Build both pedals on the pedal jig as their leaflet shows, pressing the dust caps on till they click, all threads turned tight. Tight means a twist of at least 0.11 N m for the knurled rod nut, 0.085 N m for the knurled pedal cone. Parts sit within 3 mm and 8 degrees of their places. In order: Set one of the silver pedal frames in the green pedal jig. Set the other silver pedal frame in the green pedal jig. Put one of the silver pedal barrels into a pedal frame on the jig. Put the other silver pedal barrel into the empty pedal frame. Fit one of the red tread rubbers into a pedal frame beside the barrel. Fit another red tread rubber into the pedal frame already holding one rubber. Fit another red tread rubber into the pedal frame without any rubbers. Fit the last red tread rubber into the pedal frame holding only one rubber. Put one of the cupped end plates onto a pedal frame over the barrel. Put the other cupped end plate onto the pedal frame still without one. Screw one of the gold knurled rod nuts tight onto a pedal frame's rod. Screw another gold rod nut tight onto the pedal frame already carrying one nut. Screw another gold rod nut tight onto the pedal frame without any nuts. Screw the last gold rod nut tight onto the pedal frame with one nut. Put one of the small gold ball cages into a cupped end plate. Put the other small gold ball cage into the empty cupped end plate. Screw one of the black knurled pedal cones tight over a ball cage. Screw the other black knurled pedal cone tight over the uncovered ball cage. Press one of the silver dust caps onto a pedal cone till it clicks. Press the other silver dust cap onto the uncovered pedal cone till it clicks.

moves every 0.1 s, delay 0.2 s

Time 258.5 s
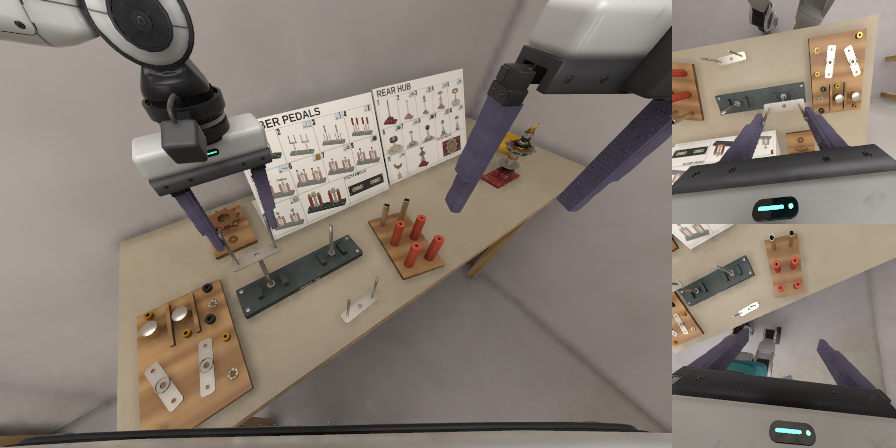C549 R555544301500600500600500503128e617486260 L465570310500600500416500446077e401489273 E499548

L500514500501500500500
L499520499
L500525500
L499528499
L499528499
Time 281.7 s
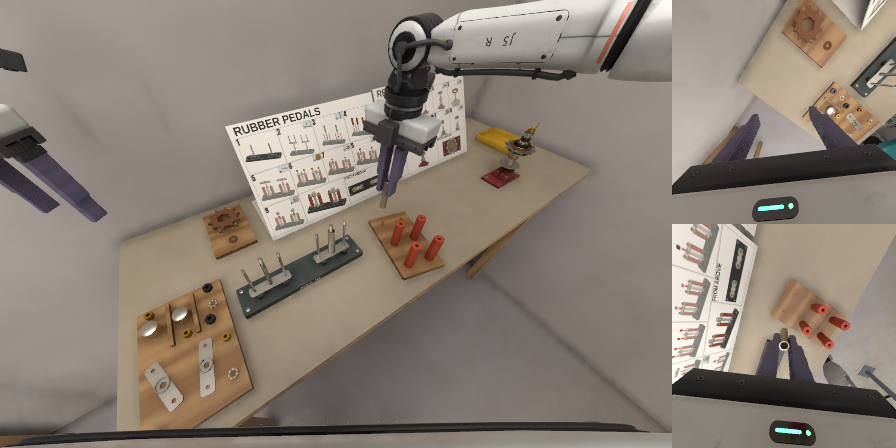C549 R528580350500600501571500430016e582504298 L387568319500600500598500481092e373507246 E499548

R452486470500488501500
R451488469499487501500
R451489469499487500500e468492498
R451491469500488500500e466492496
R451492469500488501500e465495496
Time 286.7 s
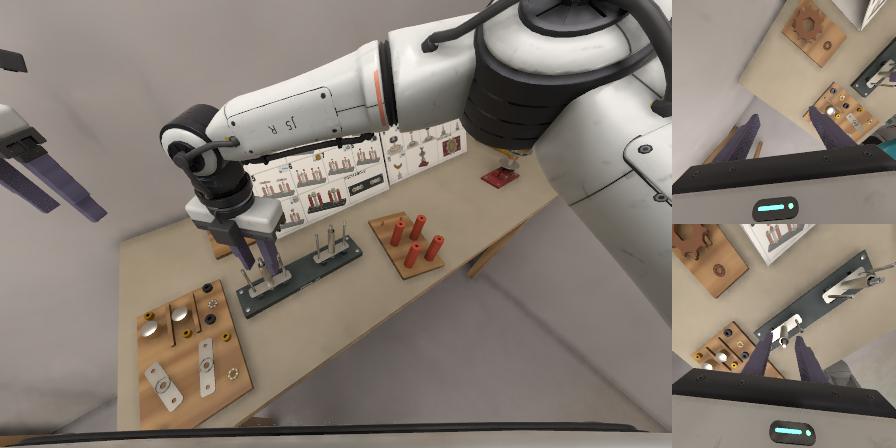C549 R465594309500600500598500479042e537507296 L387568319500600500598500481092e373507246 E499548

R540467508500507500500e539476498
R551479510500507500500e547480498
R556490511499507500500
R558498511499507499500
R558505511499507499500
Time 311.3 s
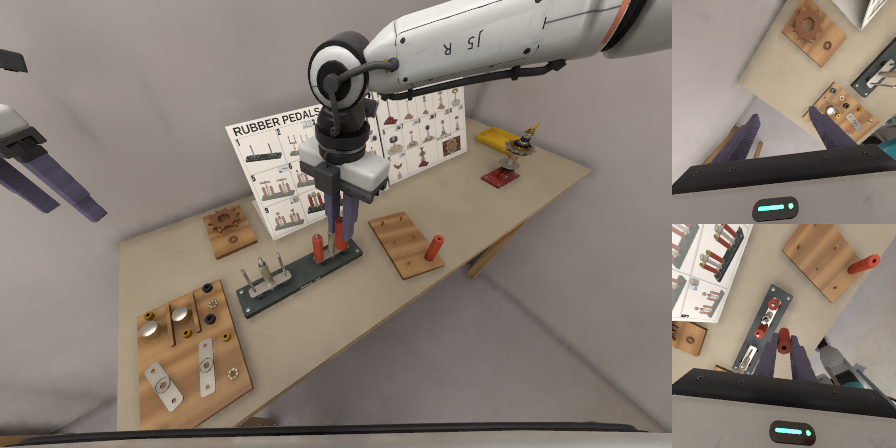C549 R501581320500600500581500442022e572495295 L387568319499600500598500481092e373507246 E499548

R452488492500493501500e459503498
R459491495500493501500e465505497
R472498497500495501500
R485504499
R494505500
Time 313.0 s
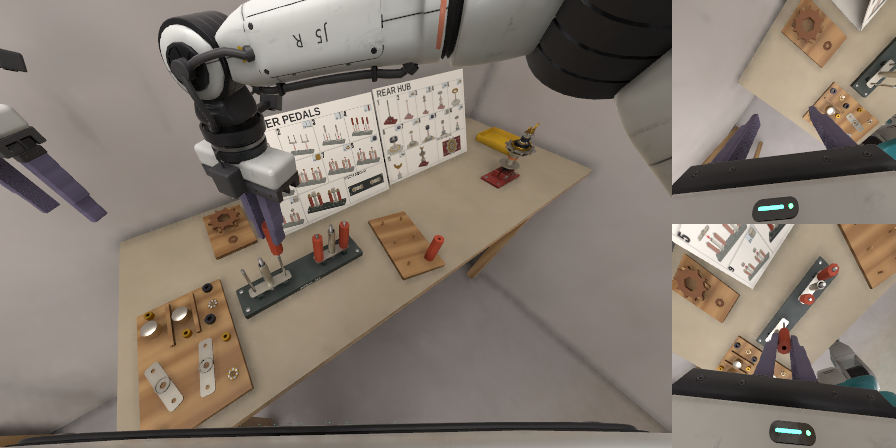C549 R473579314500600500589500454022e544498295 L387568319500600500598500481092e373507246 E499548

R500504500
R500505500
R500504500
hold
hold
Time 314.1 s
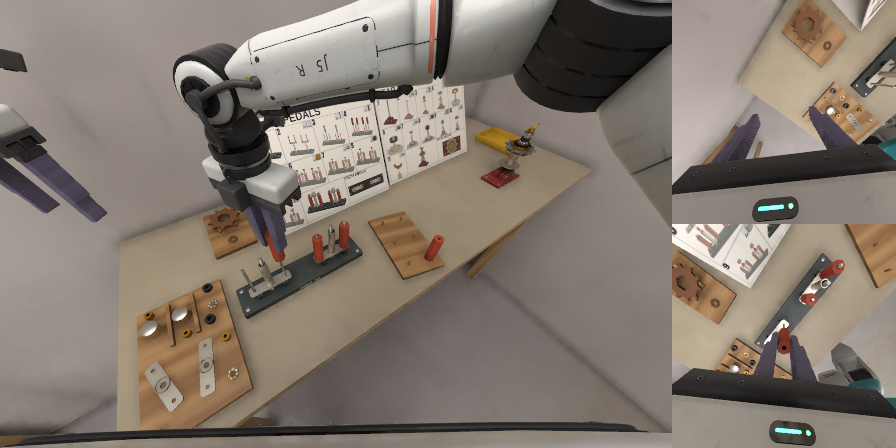C549 R473585314500600500589500454022e544501296 L387568319500600500598500481092e373507246 E499548

R500528501e496511503
R500522500
R500515500
R500510500
R500505500
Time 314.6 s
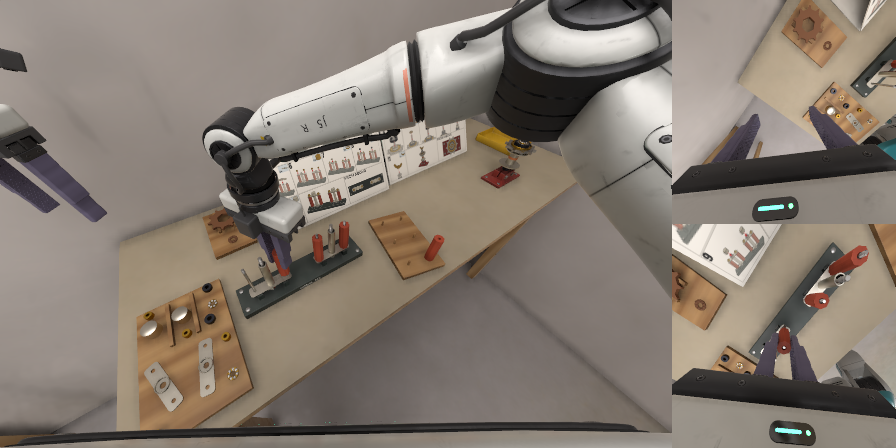C549 R473601314500600500589500454022e542508298 L387568319500600500598500481092e373507245 E499548

R500502500
hold
hold
R500501500500500500521
hold
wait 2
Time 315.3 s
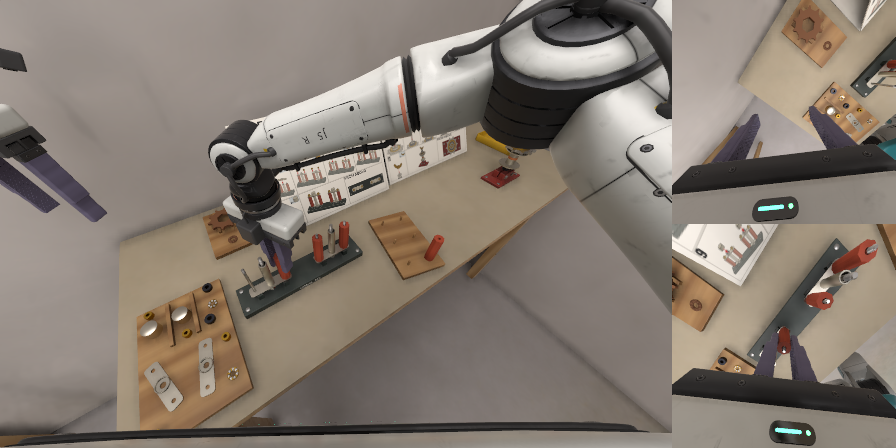C549 R473603314500600500589500454022e542509299 L387568319500600500598500481092e373507246 E499548

hold
hold
R500493500
R500483500
R500473500
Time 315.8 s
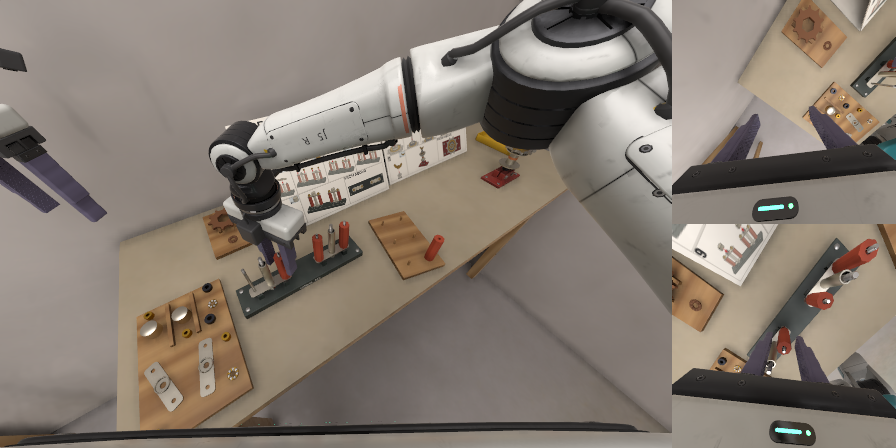C549 R473603314500600500589500454043e542509299 L387568319500600500598500481092e373507246 E499548

R501466500
R507461501500502500500
R518459503500505500500e520476494
R532465505499507500500e531477495
R545475508499508500500e542482496
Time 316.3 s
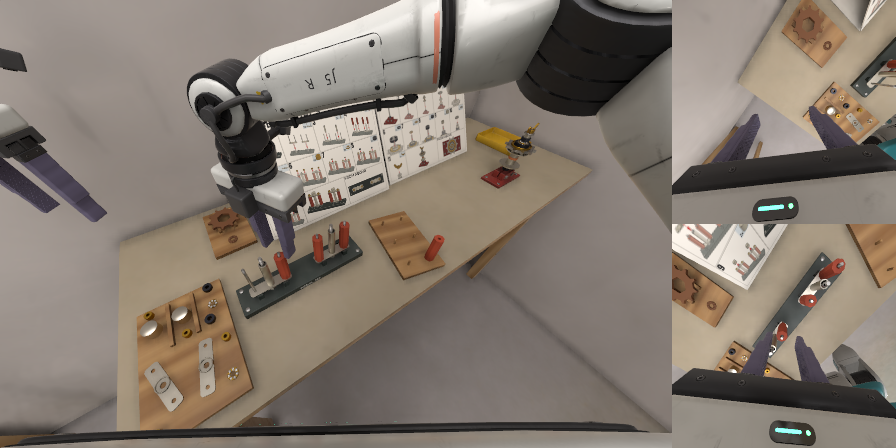C549 R477583315500600500587500451043e548499296 L387568319500600500598500481092e373507246 E499548

R553486510500508500500e548487496
R556495510500509499500e549492495
R557502510499509499500e547497494
R556506510499509499500
R556509510500509499500
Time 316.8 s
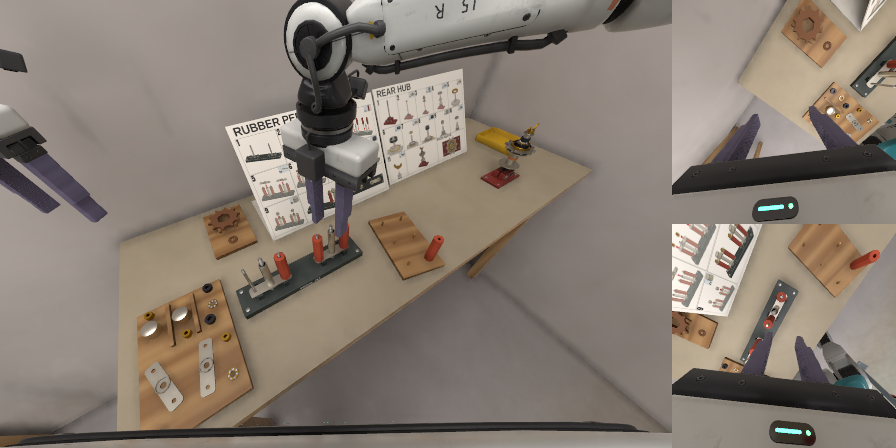C549 R505576321499600500578501437043e574492293 L387568319500600500598500481092e373507246 E499548

R556512510500509499500
R555514510500508500500e539507487
R554516509500508499500
R553517509500509499500
R553518509500509499500
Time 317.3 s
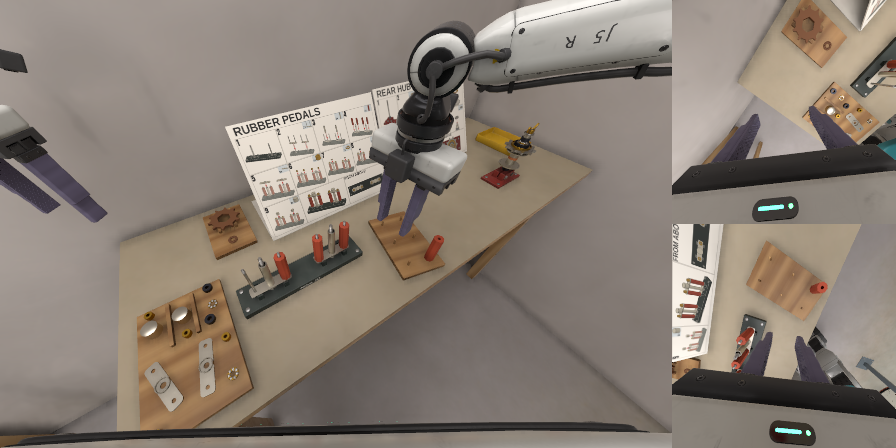C549 R536583326499600500566501425043e598496287 L387568319500600500598500481092e373507246 E499548

R547518508500508499500
R538517507500507499500e524520491
R527515506500505499500
R514514503
R505511501500501500500
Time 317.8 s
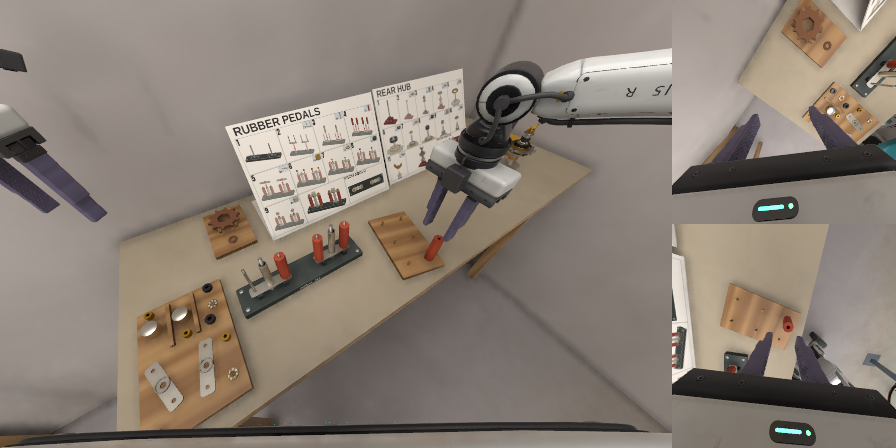C549 R560592331500600500555500416043e613506281 L387568319500600500598500481092e373507245 E499548

R501506500
hold
hold
hold
hold
R500504500
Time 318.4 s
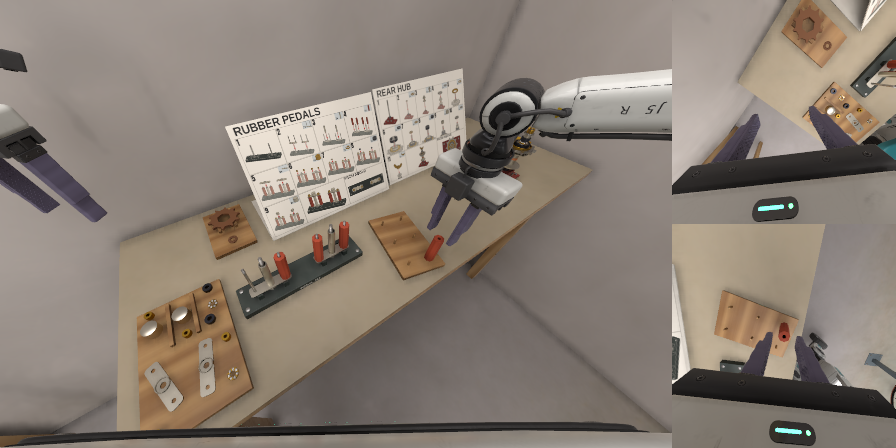C549 R561595331500600500554500416043e614507281 L387568319500600500598500481092e373507246 E499548

R501509500
R501514500
R500518500
R500520500e502515504
R500520500e502516504
R500514500
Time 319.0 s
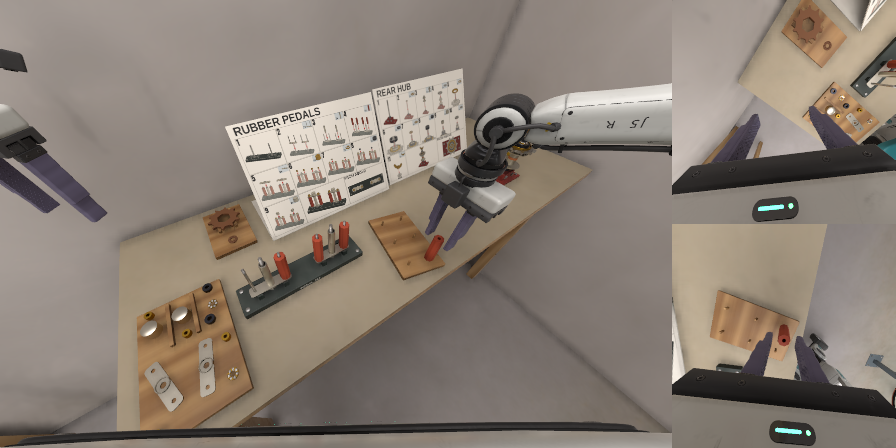C549 R561601331500600500554500416043e614510283 L387568319500600500598500481092e373507246 E499548

R500508500
R500504500
hold
hold
hold
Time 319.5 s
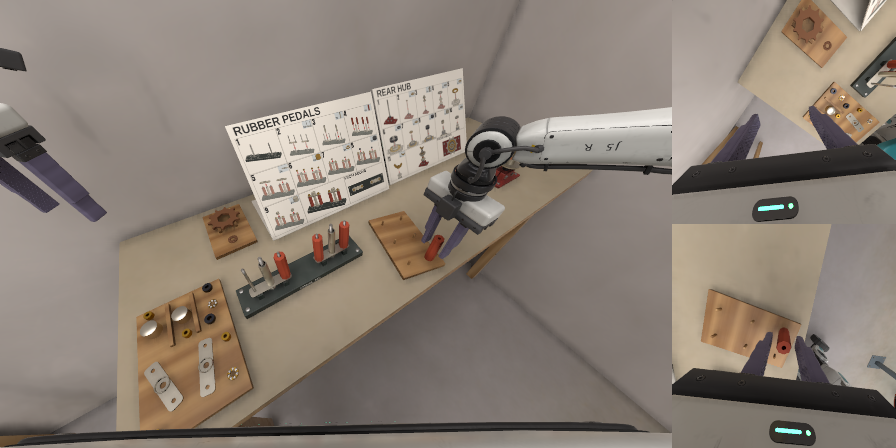C549 R561608331500600500554500416043e614514284 L387567319500600500598500481092e373507246 E499548

R500500500500500500460
R500500500500500500460
R500500500500500500460
hold
R500500500500500500463
hold
R500495500
R500485500
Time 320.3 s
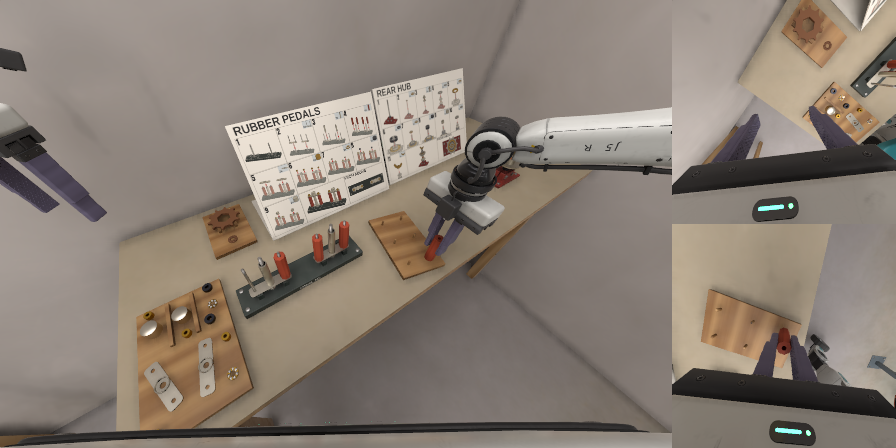C549 R561608331500600500554500416023e614514284 L387567319500600500598500481092e373507246 E499548

R501475498
R502468494
R505460488
R508451482
R510448477e513482475
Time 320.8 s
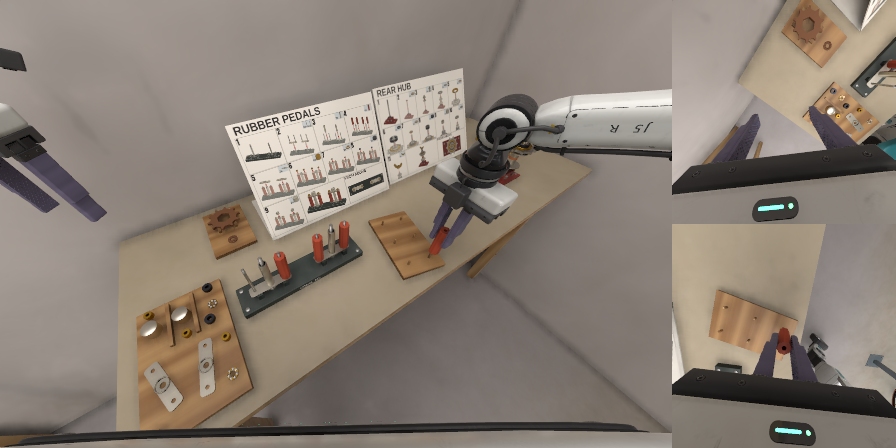C549 R562596329500600500554500416022e617509279 L387567319500600500598500481092e373507245 E499548

R510451476
R508460479
R507472484
R504483491
hold
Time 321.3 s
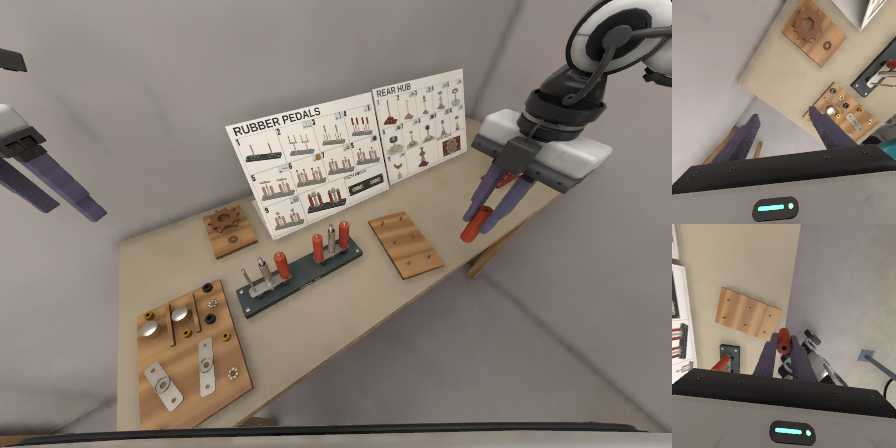C549 R567572319500600501554501416022e623504268 L387568319500600500598500481092e373507246 E499548

R500499500
hold
hold
B497500504
B488500516
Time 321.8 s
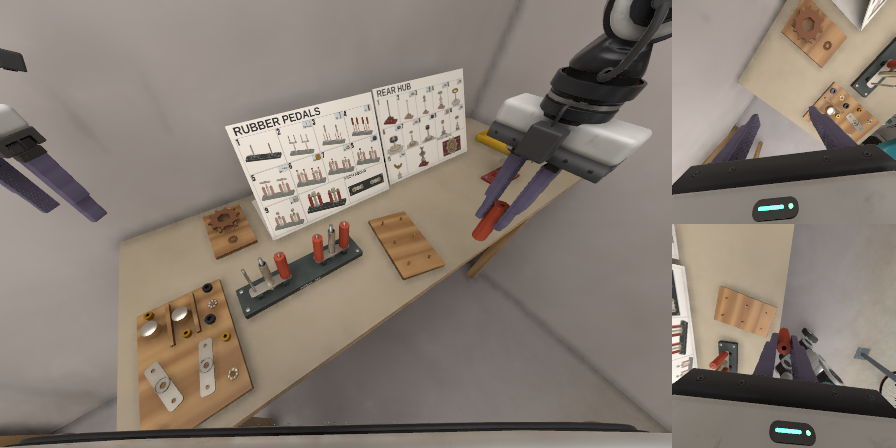C549 R568567316500600500554500416022e624503266 L387568319500600500598500481092e373507246 E499548

B475499532
L498499497 B463499546
R499498498 B454498557
R499499499 L499499498 B449497564
B448497566
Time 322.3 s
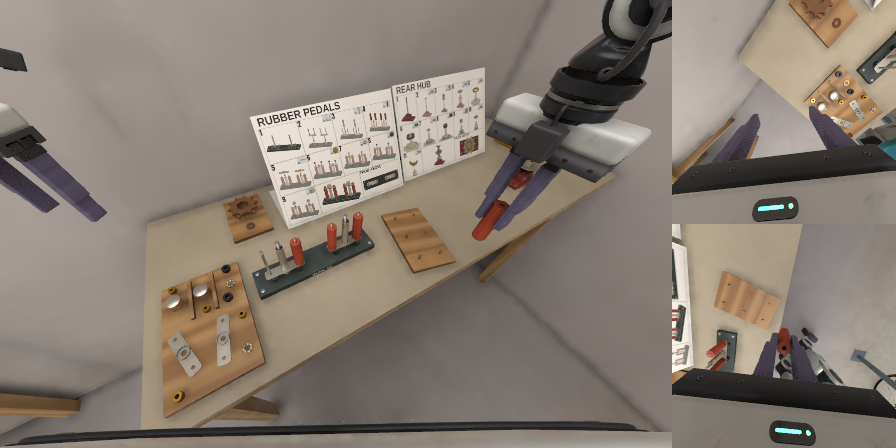C549 R568568316500600500554500416022e623503267 L387568319500600500598500481092e372507239 E499548

R500500500 L501500499500499500500 B450497563
B456497556
L501500501500500500500 B465498545
R501501501 B476499531
R501501501 B489500515
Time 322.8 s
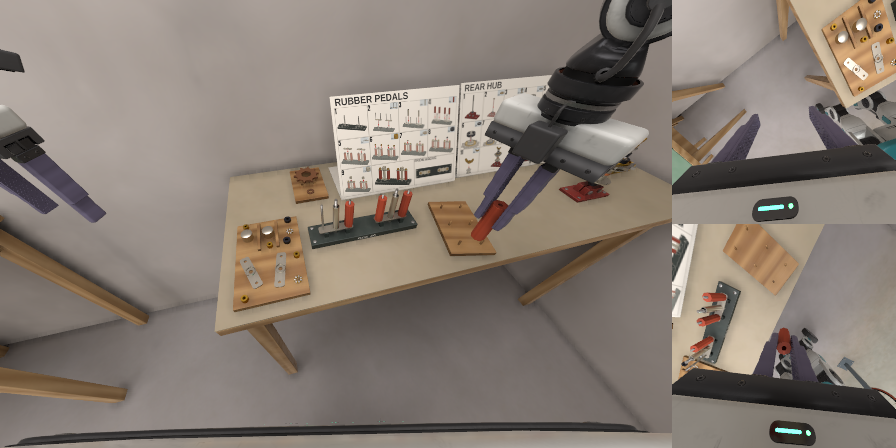C549 R567567317500600500554500416022e623503268 L387568319500600500598500482092e373507242 E499548

B502500510
R502501502 L501501503 B515500520
R500501502 L500501502 B527501537
B536502551
L498502501 B541502559
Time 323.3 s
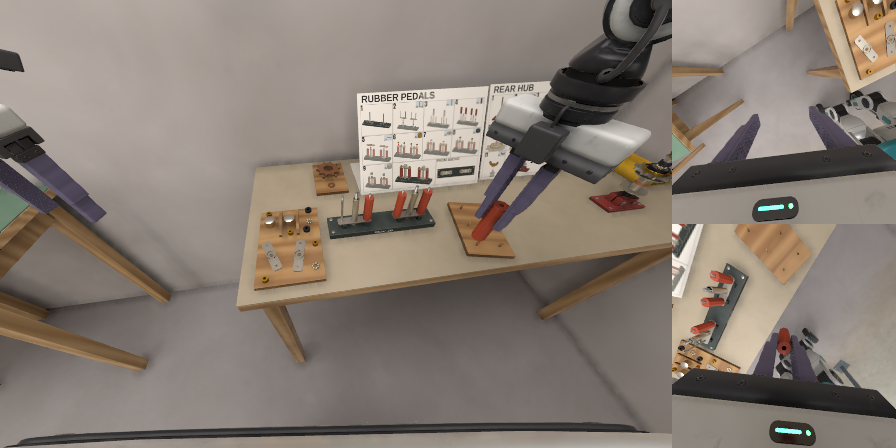C549 R568568316500600500554501416022e624503267 L387567319500600501598500481092e373507246 E499548

L499501500 B541502561
R500500500 B538502557
B531502547
B520501531
B508500513
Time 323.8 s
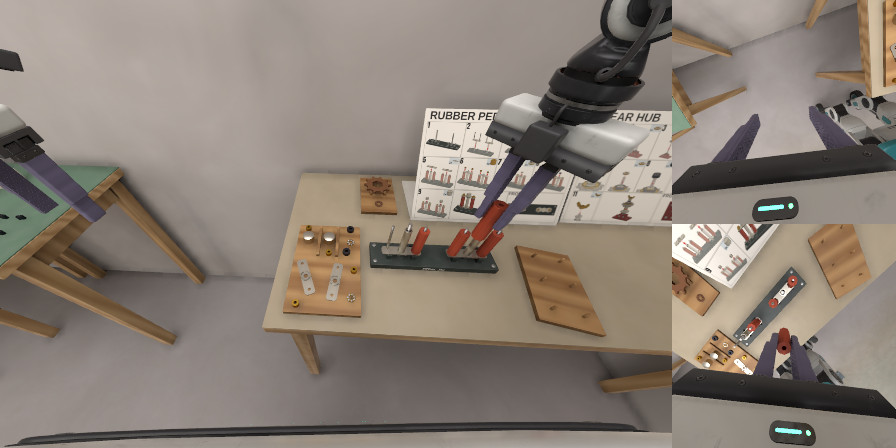C549 R567568316500600500554500416022e624503267 L387568319500600500598500481092e373507245 E499548

R502499497 L502498499
hold
hold
hold
hold
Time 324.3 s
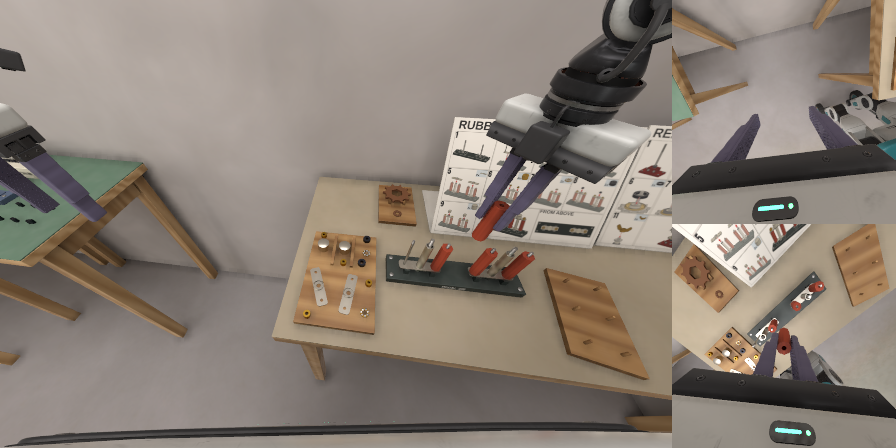C549 R568568316500600500554500416022e624503267 L387567319500600500598500481092e373507246 E499548

hold
R490500503
R477501507500501500500
R465503511500502500500
R457505512500502500500
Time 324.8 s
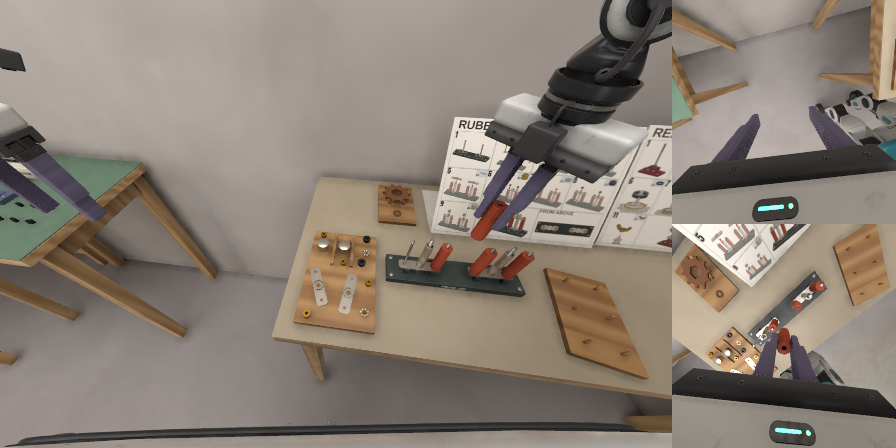C549 R566568317500600500554500416022e623503268 L387567319500600500598500481092e373507246 E499548

R458509512e469490526
R465513510501501500500
R479515506
R491515503501501501500
R498510501
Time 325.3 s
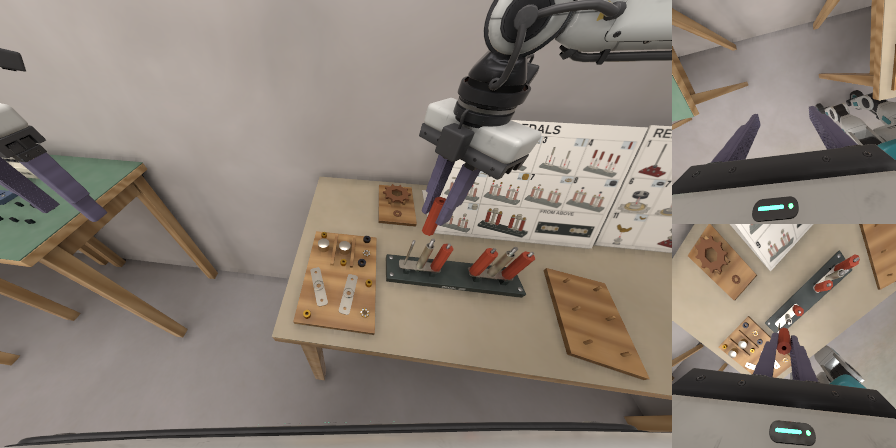C549 R545572322501600500552499414022e607497282 L387568319500600500598500481092e373507245 E499548

R500505500
hold
R500501500
hold
hold
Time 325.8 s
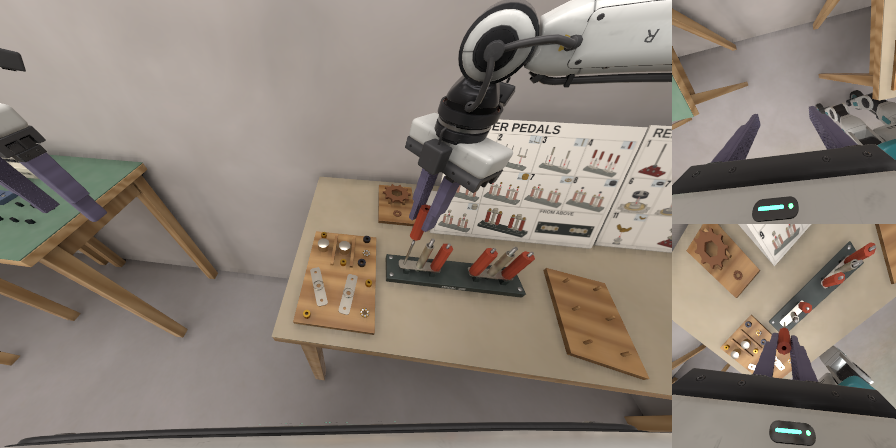C549 R543577323500600500551500414022e606499284 L387568319500600500598500481092e373507245 E499548

hold
R500501499499500500500
R500504499
R501506499
R501507500
R500505500
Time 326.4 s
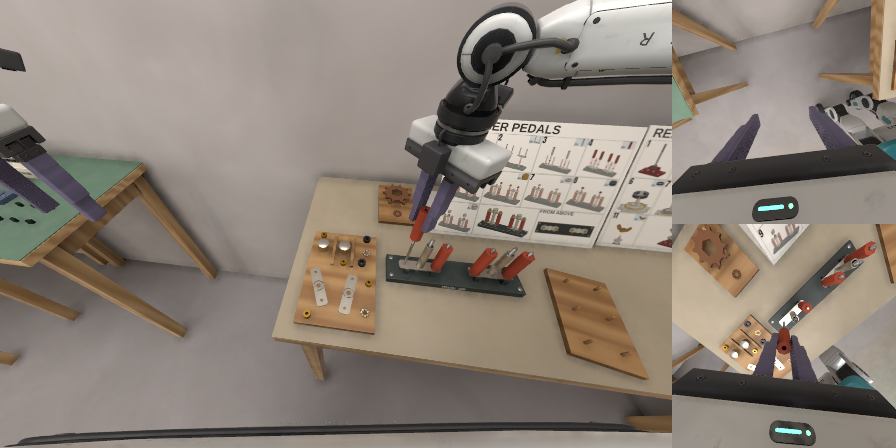C549 R543578323500600500551500414022e606500284 L387568319500600500598500481092e373507245 E499548

R500504500
R500505500
R500505500
R500503500
hold
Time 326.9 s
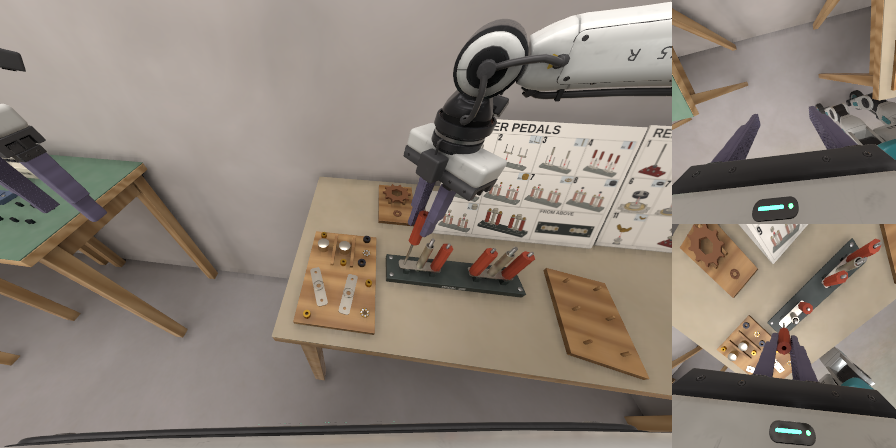C549 R543581323500600500551500414022e606501285 L387568319500600500598500481092e373507245 E499548

hold
R500508500
R500516500
R500523500e499506504
R500528500e499508505
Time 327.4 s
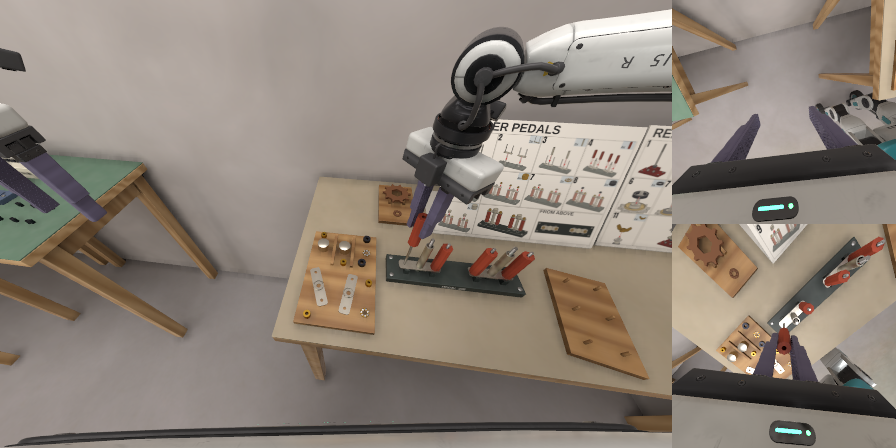C549 R543583323500600500551500414022e606502285 L387568319500600500598500481092e373507245 E499548

R500530500e499511506
R500529500e499511506
R500522500
R500515500
R500509500
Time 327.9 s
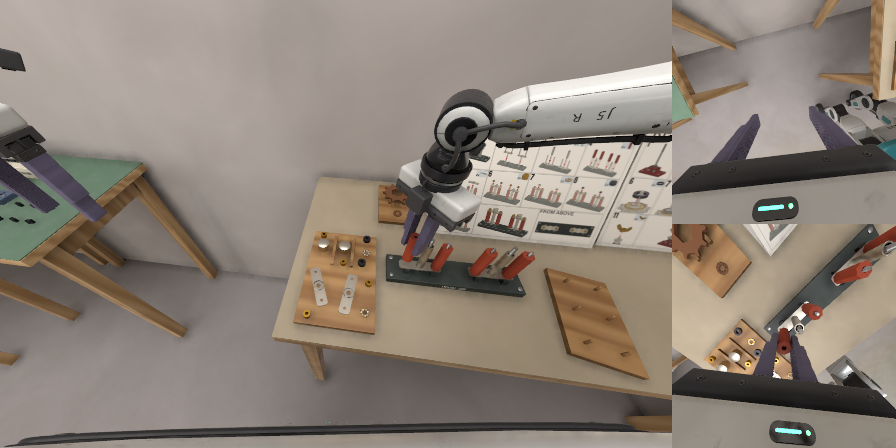C549 R543598323500600499551499414022e605507288 L387568319500600500598500481092e373507245 E499548

R500505500
hold
hold
hold
hold
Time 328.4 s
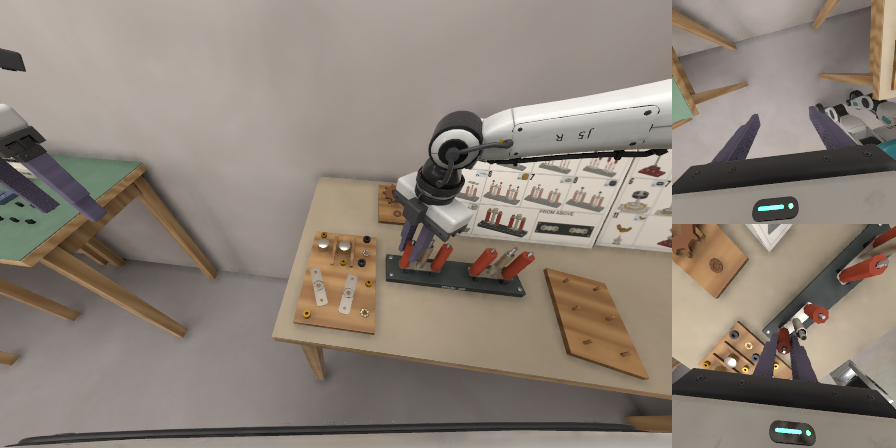C549 R543603323500600500551500414022e605509289 L387568319500600500598500481092e373507245 E499548

R500501500500500500513
hold
hold
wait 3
R500495500
R500485500
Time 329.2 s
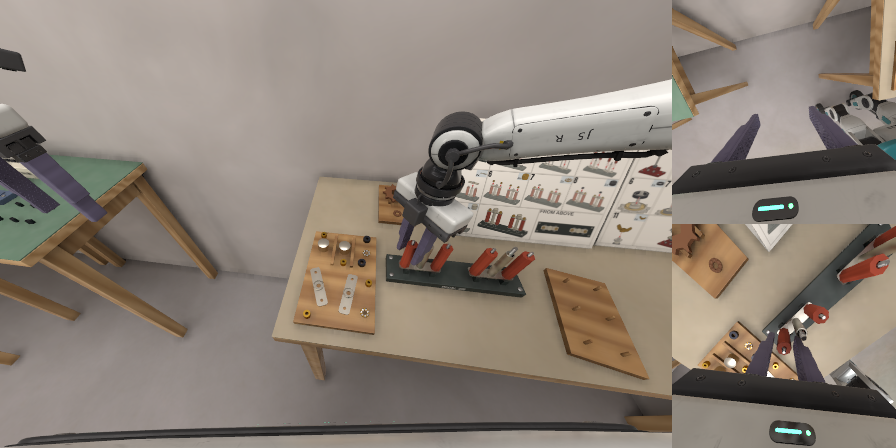C549 R543603323500600500551500414035e605509289 L387568319500600500598500481092e373507245 E499548

R499476500
R499474499500499500500
R494478497500495500500
R485487493499486500500
R473498487499479500500e483495509
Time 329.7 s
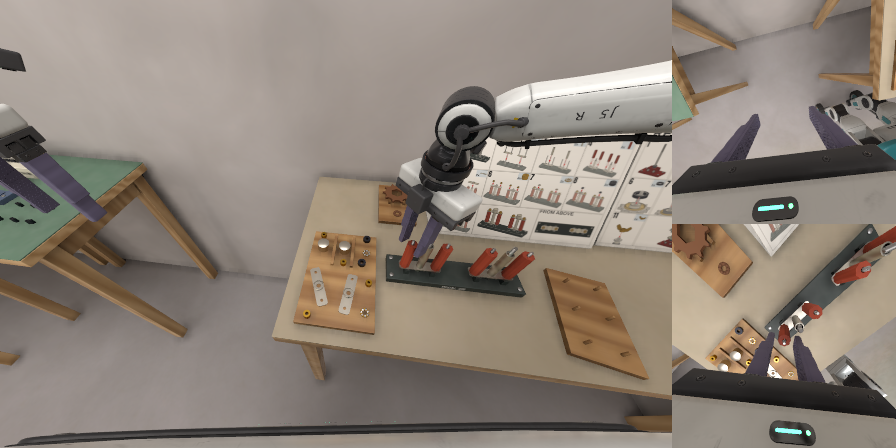C549 R543594323500600500551500414035e606506287 L387568319500600500598500481092e373507245 E499548

R461508482500476500500e473497515
R455514480501475500500e467502519
R454520479500475500500e464506520
R458524481500475500500
R464525484500476501500
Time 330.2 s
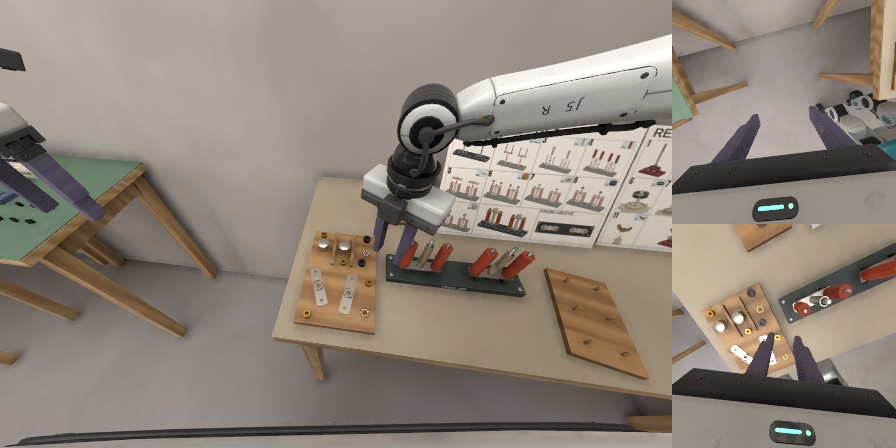C549 R526594315500600500580500440035e594504293 L387567319500600500598500481092e373507245 E499548

R475524488500481501500
R487521494500489501500
R496515498
R499508500500499500500
hold
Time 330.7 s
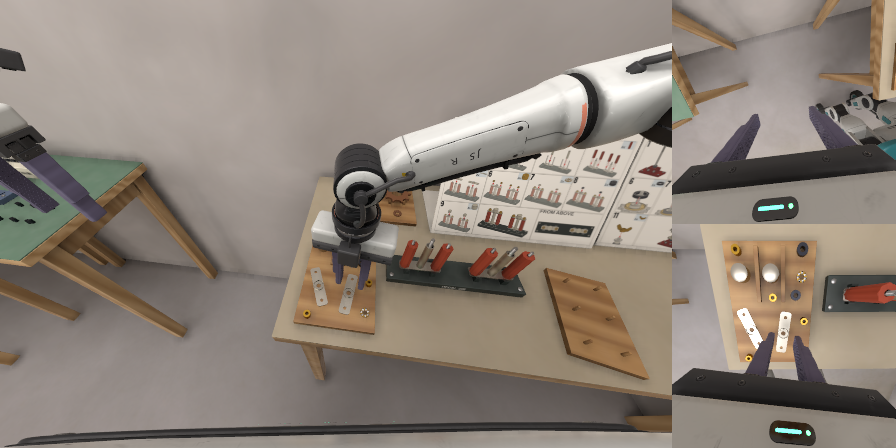C549 R509607307500600500597500474035e579511301 L387567319500600500598500481092e373507245 E499548

hold
R501500501
hold
R500500500
R500502499
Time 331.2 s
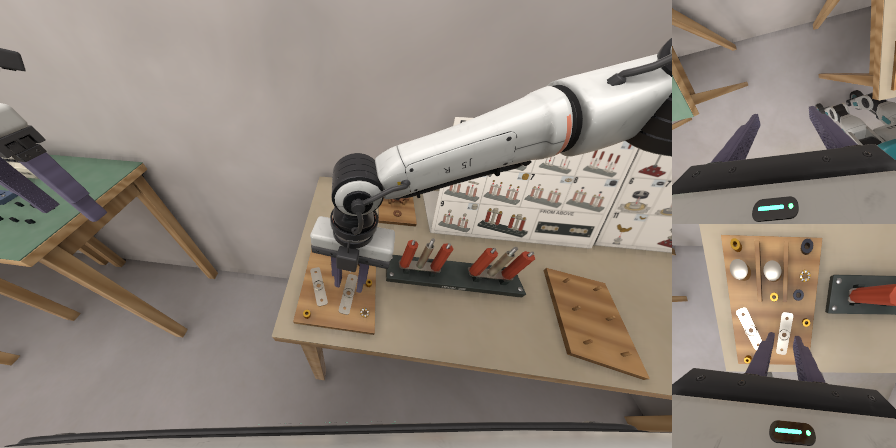C549 R509609307500600500597500475035e578512301 L387567319500600500598500481092e373507245 E499548

R501505499500501500500
R501511499
R500518499
R500520500
R500515501
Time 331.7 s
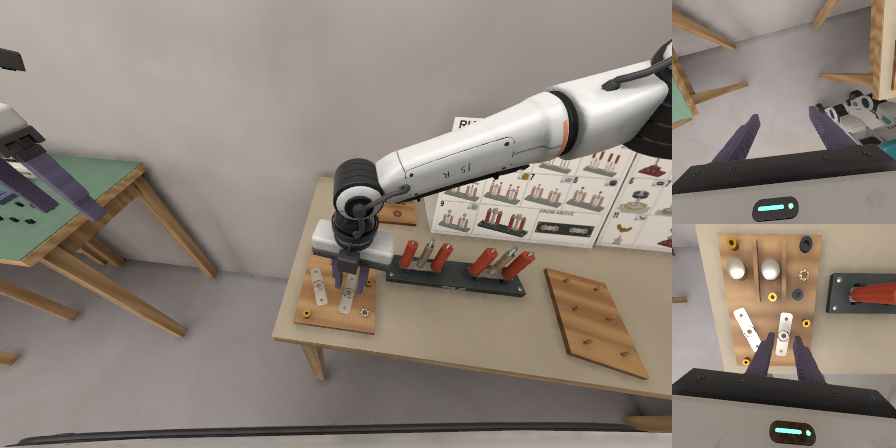C549 R509613307500600500597500474035e577515302 L387567319500600500598500481092e373507245 E499548

R500508500
R500504500
R500503499
hold
hold
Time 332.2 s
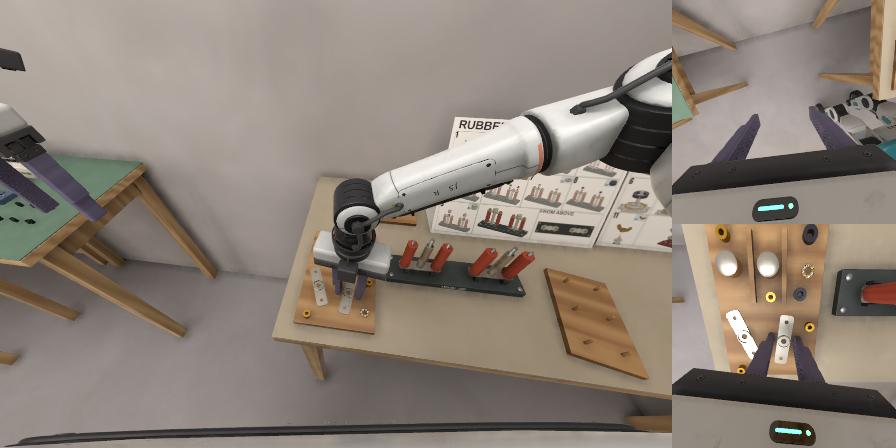C549 R509619307500600500597500474035e576518303 L387567319500600500598500481092e373507245 E499548

R500502499500500500465
hold
hold
hold
hold
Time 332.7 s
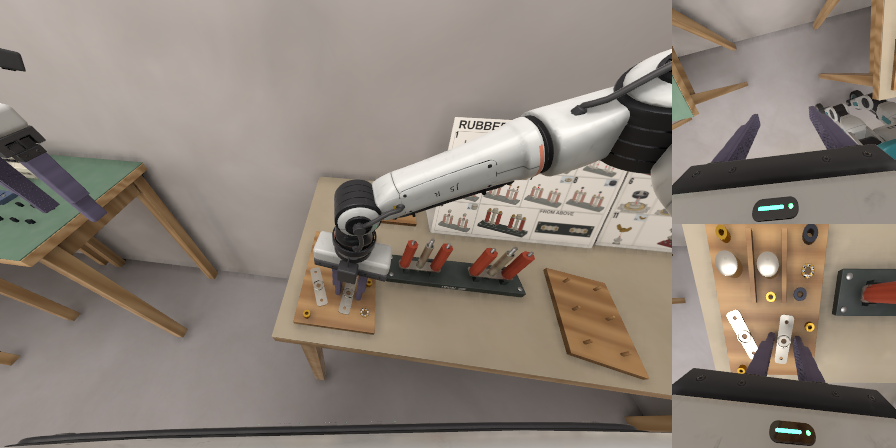C549 R509619307500600500597500474029e577518303 L387567319500600500598500481092e373507245 E499548

hold
R501497500e499495499
R502488499
R508476499500505500500
R522468497500513500500
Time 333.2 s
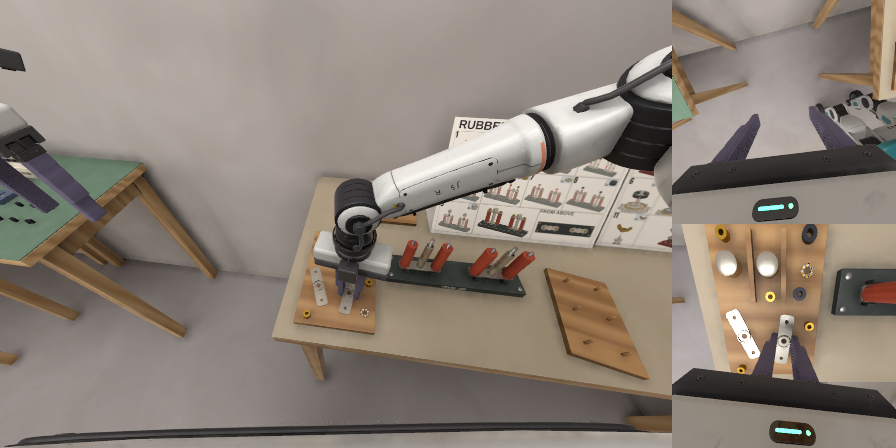C549 R510618306500600500597500474024e577517303 L387567319500600500598500481092e373507245 E499548

R537466495500519500500
R547468495500524500500
R553472496499526500500e551482468
R555475498499527500500
R557477501499527499500
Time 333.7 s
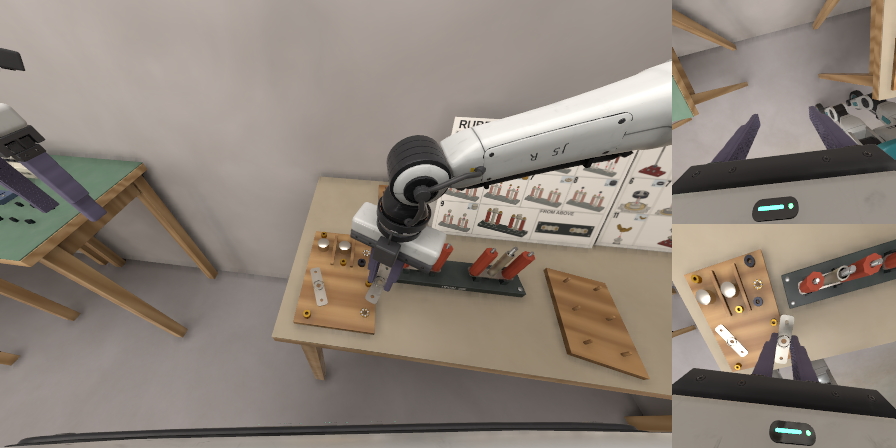C549 R531599305499600501580501440024e600505290 L387567319500600500598500481092e373507245 E499548

R558479504499527499500
R558481506499527499500
R558482509500527499500e533508460
R558483512500527499500e527511463
R558485515500527499500e523520470
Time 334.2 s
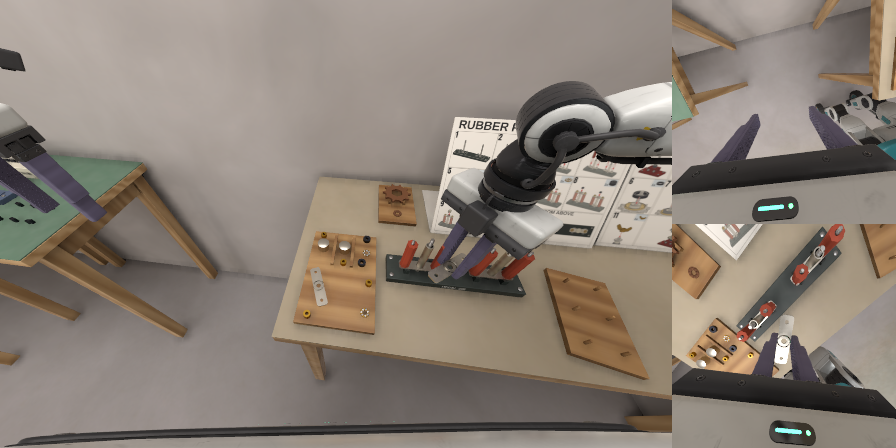C549 R559589307499600500544501410024e622506272 L387567319500600500598500481092e373507245 E499548

R555489516499526499500
R548494516499525499500
R537499514500521498500
R523505510500512498500
R511508505500505499500
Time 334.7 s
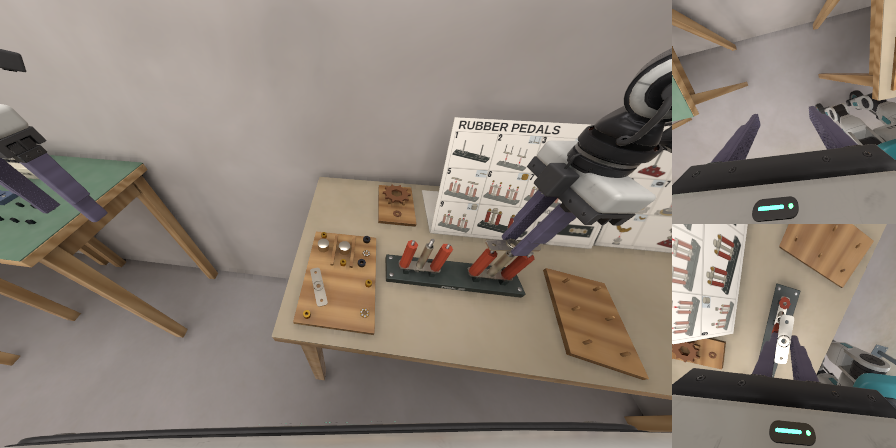C549 R587583315499600500497500400024e634515256 L387568319500600500598500481092e373507245 E499548

R504507502
hold
R500501500
R500501500
hold
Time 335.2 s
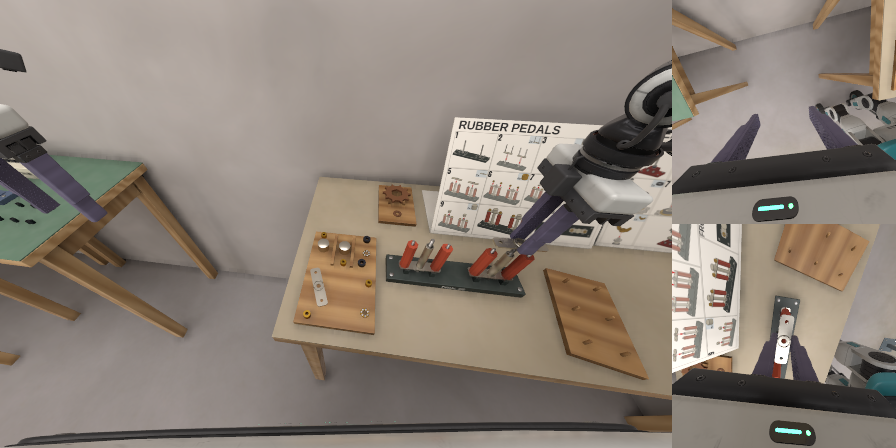C549 R592585317500600500489500401024e634517255 L387568319500600500598500481092e373507245 E499548

hold
hold
R500502501500501500500
R501504501
R501506500500501500500
R500507500
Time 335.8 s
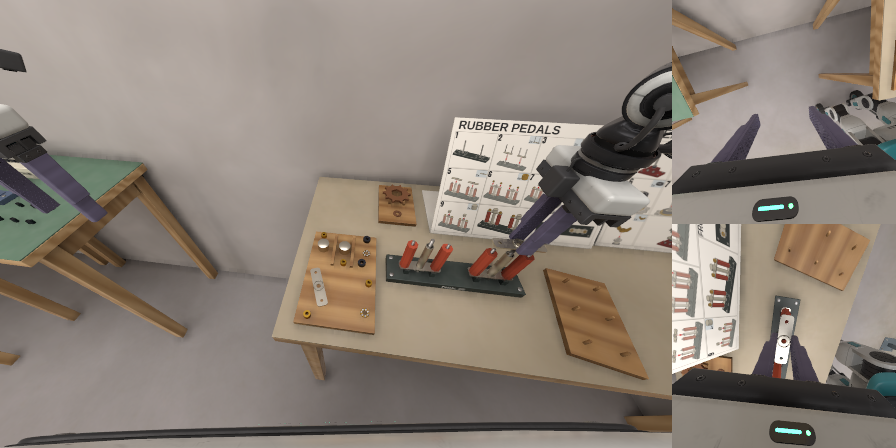C549 R592586317500600500488500401024e635517255 L387568319500600500598500481092e373507245 E499548

R500507500
R500507500e501506500
R500507500e501508501
R500507500e500503501
Re500500500
